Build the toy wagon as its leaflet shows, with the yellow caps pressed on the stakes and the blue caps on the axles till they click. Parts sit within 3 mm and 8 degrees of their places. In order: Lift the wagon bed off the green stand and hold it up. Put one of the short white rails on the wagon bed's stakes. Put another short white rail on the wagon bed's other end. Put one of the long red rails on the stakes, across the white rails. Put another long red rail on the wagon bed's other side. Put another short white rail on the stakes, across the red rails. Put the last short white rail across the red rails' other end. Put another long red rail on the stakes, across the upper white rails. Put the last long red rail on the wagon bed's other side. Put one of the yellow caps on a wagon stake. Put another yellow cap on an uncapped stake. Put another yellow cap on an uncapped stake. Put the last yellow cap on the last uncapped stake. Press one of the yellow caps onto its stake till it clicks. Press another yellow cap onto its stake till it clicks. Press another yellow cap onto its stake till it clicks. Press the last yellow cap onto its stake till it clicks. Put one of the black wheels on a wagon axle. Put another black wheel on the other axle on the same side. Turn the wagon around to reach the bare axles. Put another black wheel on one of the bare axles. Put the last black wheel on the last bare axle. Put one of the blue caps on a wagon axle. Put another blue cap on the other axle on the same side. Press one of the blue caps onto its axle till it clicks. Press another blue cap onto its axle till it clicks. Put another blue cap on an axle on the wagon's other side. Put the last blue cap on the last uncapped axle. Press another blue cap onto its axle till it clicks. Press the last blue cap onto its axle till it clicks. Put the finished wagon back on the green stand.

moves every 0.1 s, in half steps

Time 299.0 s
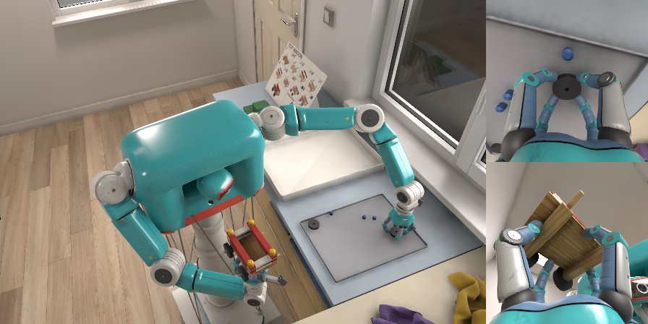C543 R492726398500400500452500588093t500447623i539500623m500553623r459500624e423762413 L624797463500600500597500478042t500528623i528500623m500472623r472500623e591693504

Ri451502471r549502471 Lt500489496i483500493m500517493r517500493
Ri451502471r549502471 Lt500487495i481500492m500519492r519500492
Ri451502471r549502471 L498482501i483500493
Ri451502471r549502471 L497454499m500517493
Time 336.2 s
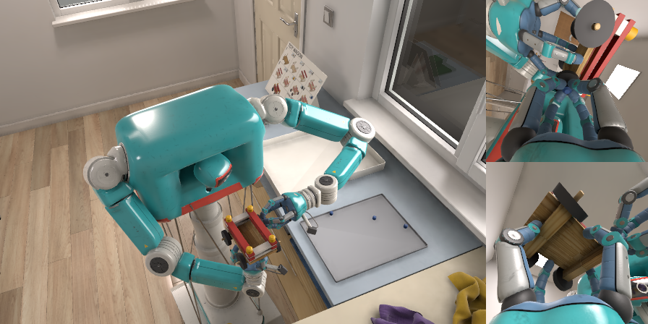C543 R492711398500400500452500588093t500447623i539500623m500553623r459500624e423746413 L501709415412499452544461419008t500511622i511500622m500490622r489500622e585710503

Ri451504471r549504470 Li485502491r516502490
Ri451504471r549504470 Li485502491r516502490
Ri451504471r549504470 Li485502491r516502490
Ri451504471r549504470 Li485502491r516502490
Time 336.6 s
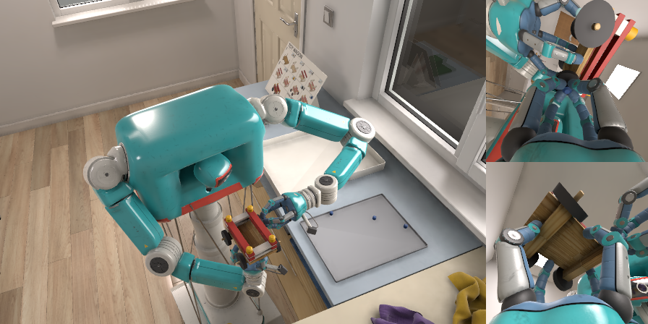C543 R492711398500400500452500588093t500447623i539500623m500553623r459500624e423746413 L501709415412499452544461419008t500511622i511500622m500490622r489500622e585710503

Ri451504471r549504470 Li485502491r516502490
Ri451504471r549504470 Li485502491r516502490
Ri451504471r549504470 Li485502491r516502490
Ri451504471r549504470 Li485502491r516502490
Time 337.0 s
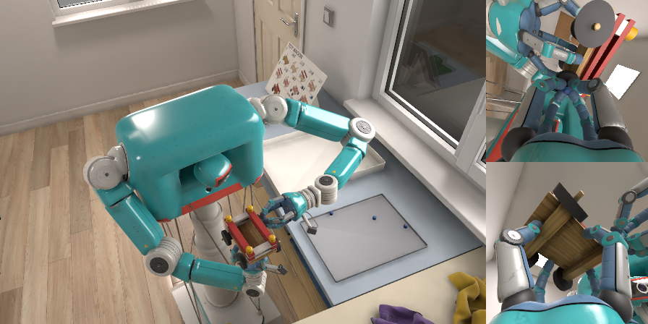C543 R492711398500400500452500588093t500447623i539500623m500553623r459500624e423746413 L501709415412499452544461419008t500511622i511500622m500490622r489500622e585710503

Ri451504471r549504470 Li485502491r516502490
Ri451504471r549504470 Li485502491r516502490
Ri451504471r549504470 Li485502491r516502490
Ri451504471r549504470 Lt500494497i491501496m500509496r509501496
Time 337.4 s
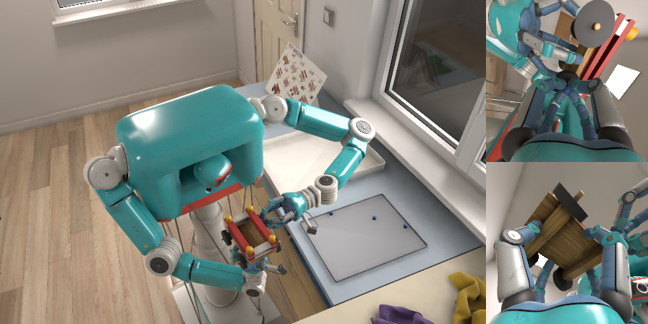C543 R492711398500400500452500588093t500447623i539500623m500553623r459500624e423746413 L501709415412499452544461419008t500511622i511500622m500490622r489500622e585710503

Ri451504471r549504470 L497498499t500499500i499500500m500501500r501500500
Ri451504471r549504470 Lt500501500i501500500m500499500r499500500
Ri451504471r549504470 Lt500503500i503500500m500498500r498500500
Ri451504471r549504470 L499496503t500504499i504500499m500497499r497500499
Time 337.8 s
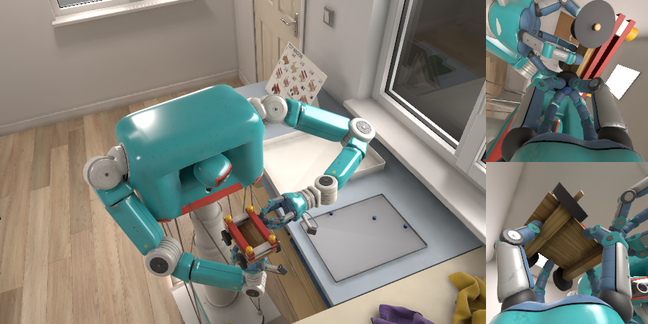C543 R492711398500400500452500588093t500447623i539500623m500553623r459500624e423746413 L501709415412499452544461419012t500513622i513500622m500488622r487500622e585710503

Ri451504471r549504470 L502496503t500504500m500496500r496500500
Ri451504471r549504470 L513498508t500502500i503500500m500497500r497500500
Ri451504471r549504470 L532498519t500502501i503500501m500496501r496500501
Ri451504471r549504470 L558506533501500494500t500502501i503500501m500496501r497500501
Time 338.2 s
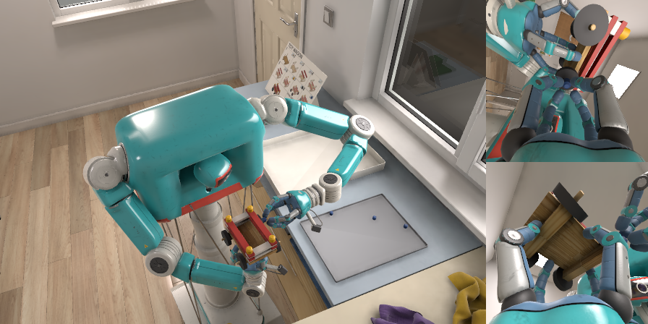C543 R492711398500400500452500588093t500447623i539500623m500553623r459500624e423746413 L506709418412499452544461419019t500517622i516500622m500484622r483500622e585710507

Ri451504471r549504470 L583522548506502487500t500503501i503500501r497500501
Ri451504471r549504470 L591540554509506474500i503500501
Ri451504471r549504470 L589560554514508460500m500498500
Ri451504471r549504470 L585574552516508451500r499500500
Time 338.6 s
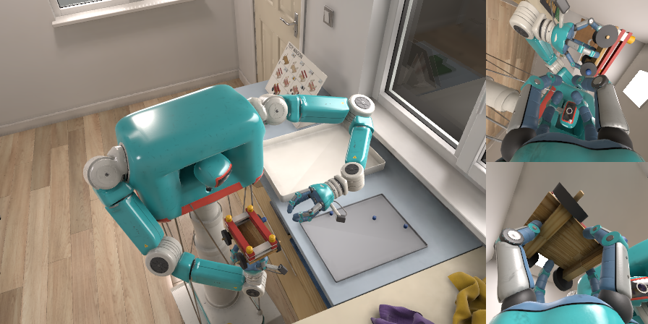C543 R492710398500400500452500588093t500447623i539500623m500553623r459500624e423746413 L525721429413524457532459414025t500519623i519500623m500481623r481500623e588698521

Ri451504471r549504470 L581576557517508450500m500499500r499500500
Ri451504471r549504470 L578576563518510452500
Ri451504471r549504470 L578574566517508453500
Ri451504471r549504470 L576570567515508454500
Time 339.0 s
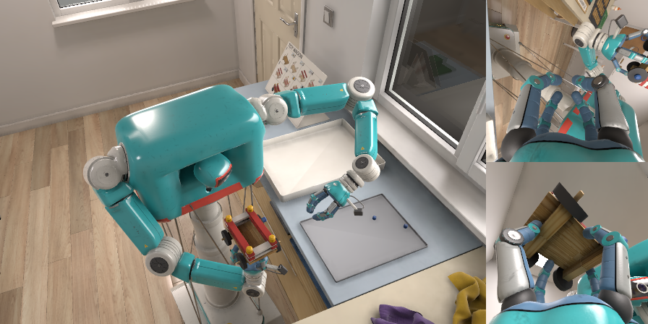C543 R492711398500400500452500588093t500447623i539500623m500553623r459500624e423746413 L543739443425558466512462408025t500519623i519500623m500480623r481500623e588685528

Ri451504471r549504470 L579568568516508456500
Ri451504471r549504470 L584566564516508458500
Ri451504471r549504470 L589562561514506460500
Ri451504471r549504470 L592560559514506460500
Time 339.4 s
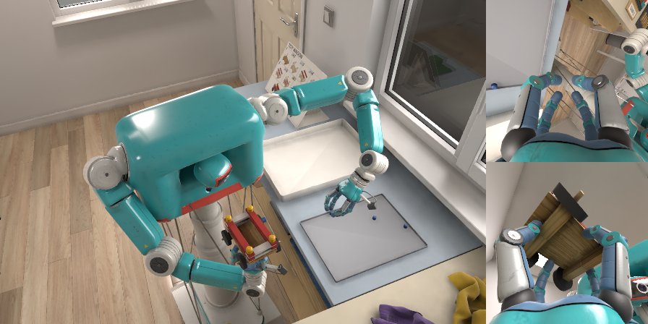C543 R492711398500400500452500588093t500447623i539500623m500553623r459500624e423746413 L562754457446581477497471404025t500519623i519500623m500480623r481500623e586679533

Ri451504471r549504470 L594556558514508460500
Ri451504471r549504470 L598554557515508461500
Ri451504471r549504470 L600552556513506462500
Ri451504471r549504470 L599550554512506461500
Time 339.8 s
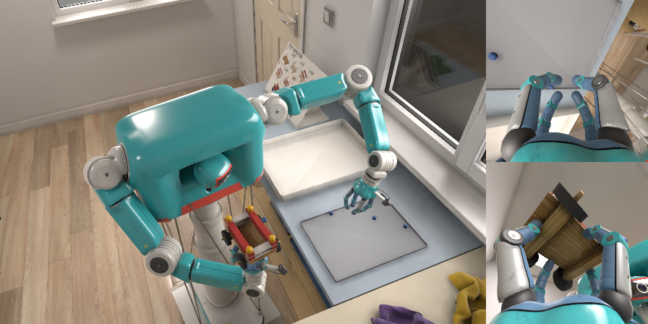C543 R492711398500400500452500588093t500447623i539500623m500553623r459500624e423746413 L584767469470595489485484402025t500519623i519500623m500480623r481500623e586677535

Ri451504471r549504470 L601548555512506461500
Ri451504471r549504470 L599552552513506462500e503512493
Ri451504471r549504470 L591560547513506465500
Ri451504471r549504470 L569562536510504472500
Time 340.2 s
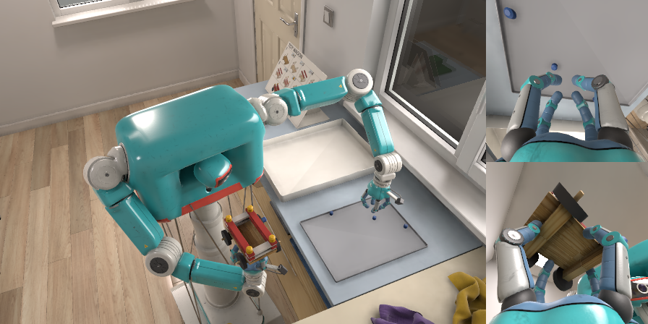C543 R492711398500400500452500588093t500447623i539500623m500553623r459500624e423746413 L606779480496600499478498402025t500519623i519500623m500480623r481500623e586680534

Ri451504471r549504470 L536560522504502485500
Ri451504471r549504470 L513544508
Ri451504471r549504470 L502520503
Ri451504471r549504470
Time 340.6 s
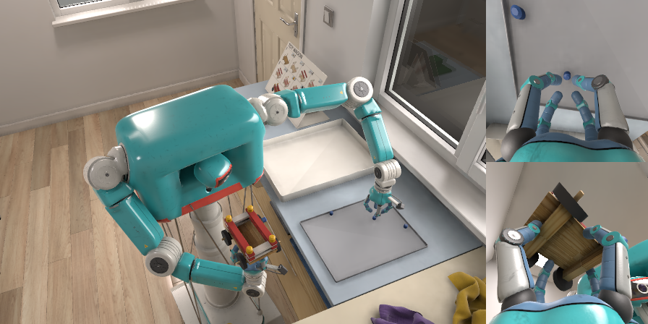C543 R492711398500400500452500588093t500447623i539500623m500553623r459500624e423746413 L609788481500600500478500403025t500519623i519500623m500480623r481500623e587687532

Ri451504471r549504470
Ri451504471r549504470
Ri451504471r549504470
Ri451504471r549504470
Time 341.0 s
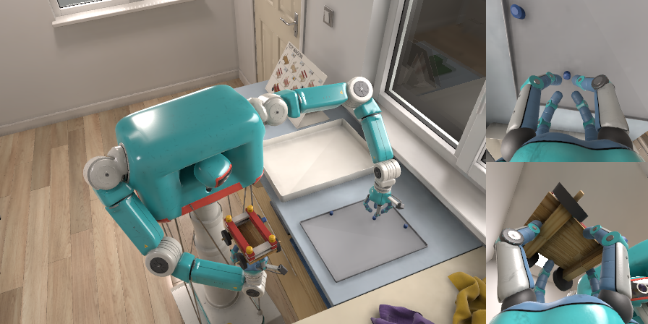C543 R492711398500400500452500588093t500447623i539500623m500553623r459500624e423746413 L609787481500600500478500403025t500519623i519500623m500480623r481500623e587687533

Ri451504471r549504470 L500500500
Ri451504471r549504470 L500516500
Ri451504471r549504470 L501530497
Ri451504471r549504470 L500530500
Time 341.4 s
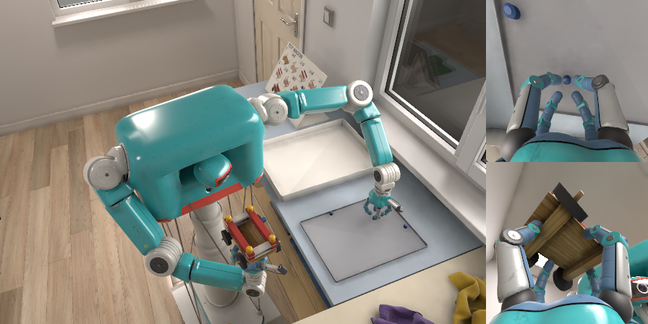C543 R492711398500400500452500588093t500447623i539500623m500553623r459500624e423746413 L609792481500600500478499403025t500519623i519500623m500480623r481500623e587690531

Ri451504471r549504470 L500524500
Ri451504471r549504470 L498520501
Ri451504471r549504470 L498518501
Ri451504471r549504470 L500510500
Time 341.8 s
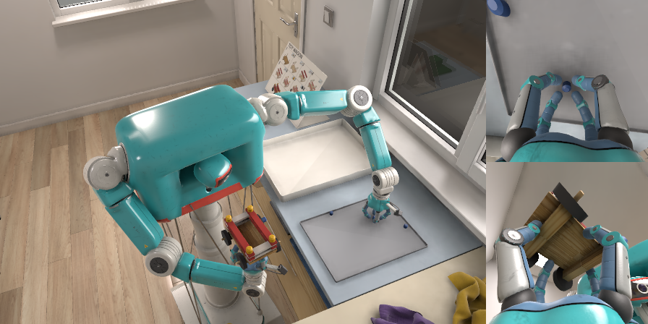C543 R492710398500400500452500588093t500447623i539500623m500553623r459500624e423746413 L609797481500600500478500403025t500519623i519500623m500480623r481500623e586694530

Ri451504471r549504470
Ri451504471r549504470 L500496500
Ri451504471r549504470
Ri451504471r549504470
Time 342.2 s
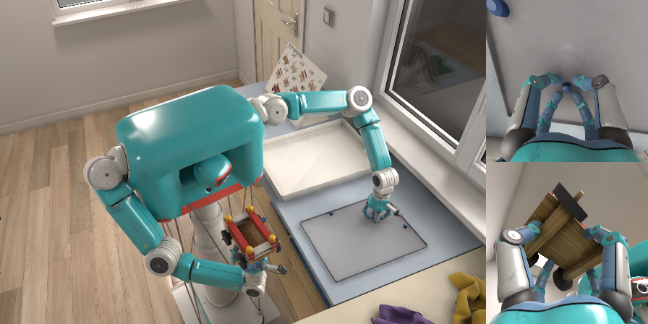C543 R492710398500400500452500588093t500447623i539500623m500553623r459500624e423746413 L609797481500600500478500403025t500519623i519500623m500480623r481500623e586694530

Ri451504471r549504470 Lt500498500i498500500m500502500r502500500
Ri451504471r549504470 Lt500495500i495500500m500504500r505500500
Ri451504471r549504470
Ri451504471r549504470 Lt500495500i495500500m500505500r505500500
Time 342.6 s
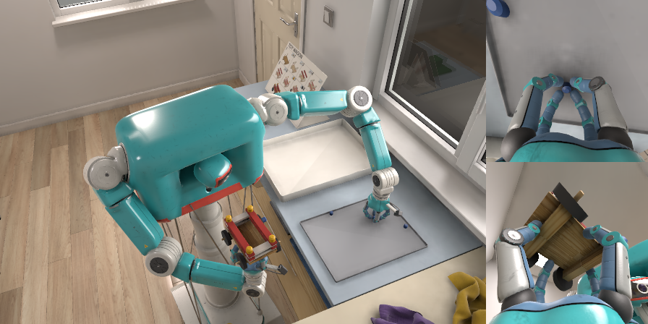C543 R492711398500400500452500588093t500447623i539500623m500553623r459500624e423746413 L609797481500600500478500403018t500515623i516500623m500484623r484500623e586694530

Ri451504471r549504470 Lt500495500i495500500m500505500r505500500
Ri451504471r549504470 Li495500500m500505500r505500500
Ri451504471r549504470 Lt500499499i498500499m500501499r502500499
Ri451504471r549504470 Lt500495497i492500496m500508496r508500496
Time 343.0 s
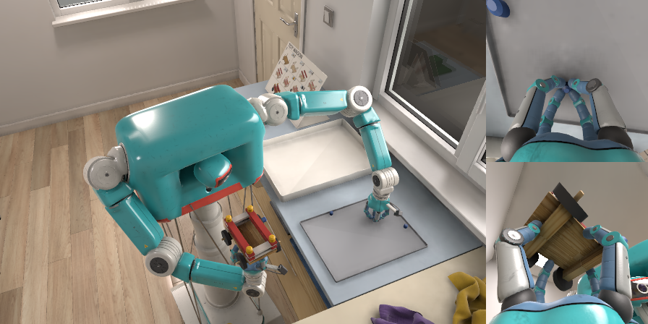C543 R492710398500400500452500588093t500447623i539500623m500553623r459500624e423746413 L609797481500600500478500403012t500512623i513500623m500487623r487500623e587694530

Ri451504471r549504470 Lt500490494i485500491m500515491r515500491
Ri451504471r549504470 Lt500487493i482500489m500519489r519500489
Ri451504471r549504470 L498496501r518500489
Ri451504471r549504470 L498474501t500489494m500516490r517500490
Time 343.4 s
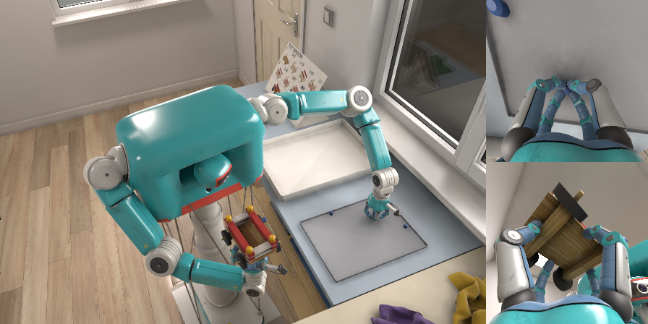C543 R492711398500400500452500588093t500447623i539500623m500553623r459500624e423746413 L609796481500600500478500403008t500510622i511500622m500489622r489500622e586694530

Ri451504471r549504470 L496446498
Ri451504471r549504470 L481420479494502506500
Ri451504471r549504470 L459406460488504515500m500516491
Ri451504471r549504470 L438414440483506521500
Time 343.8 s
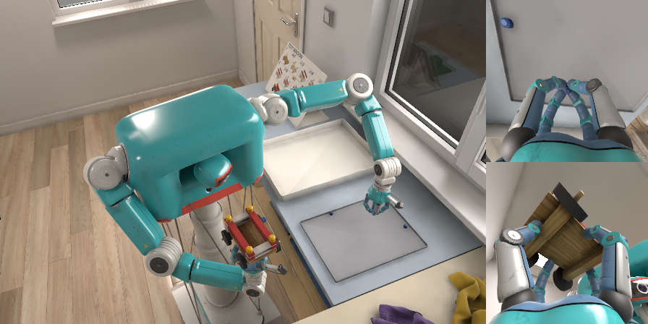C543 R492710398500400500452500588093t500447623i539500623m500553623r459500624e423746413 L603779475493600494476492403008t500510622i511500622m500489622r489500622e586684533

Ri451504471r549504470 L426432424477508527500
Ri451504471r549504470 L419444417475508531500
Ri451504471r549504470 L417444418473508532500
Ri451504471r549504470 L416440417472510530500
